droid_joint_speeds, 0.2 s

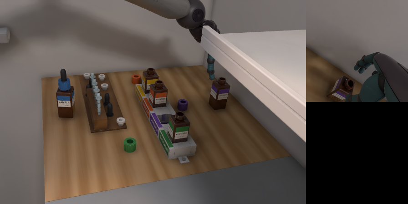R joints 32 74 -1 40 -8 21 12, 743 -422 122, 12 -9 -99, 79 -59 15, 58, tips 15 10 125, 23 83 126, 7 83 126, -10 41 66, -21 39 59. Torso joints 790. Base. Camera -84 -709 534, 71 46 -53, 57 -82 7

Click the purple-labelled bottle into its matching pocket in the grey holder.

[0.01, 0.10, 0.02, -0.05, 0.00, -0.05, -0.03, 0.39, 0.000, 0.000, 0.000, 0.000, 0.000, 0.000, 0.000, 0.000, 0.000, 0.000, 0.000, 0.000, 0.000, 0.000, 0.000, 0.000, 0.000, 0.000, 0.00]
